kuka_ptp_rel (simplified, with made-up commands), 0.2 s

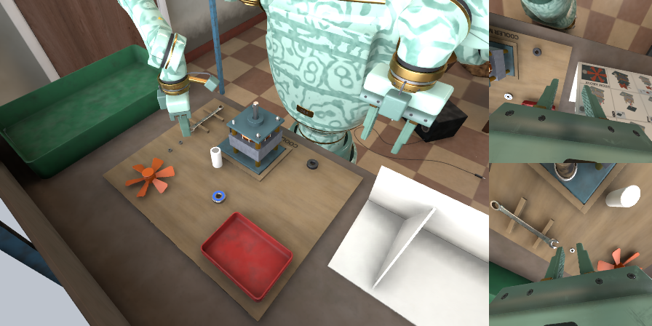R joints 117 39 -109 112 -111 91 -98, 479 -162 882, 1 0 -100, 62 79 0, 24. L joints 152 65 -117 137 150 -108 102, 352 260 1010, 1 0 -100, -1 100 0, 46. Torso joints 226. Base. Camera 777 320 1375, -47 -44 -76, -66 75 -3

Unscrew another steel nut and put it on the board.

R: PTP_REL {A1 -0.48, A2 -0.44, A3 3.66, A4 3.14, A5 -0.77, A6 3.39, A7 23.96}
L: PTP_REL {A1 -0.02, A2 -0.09, A3 0.01, A4 -0.03, A5 -0.01, A6 0.04, A7 0.01}
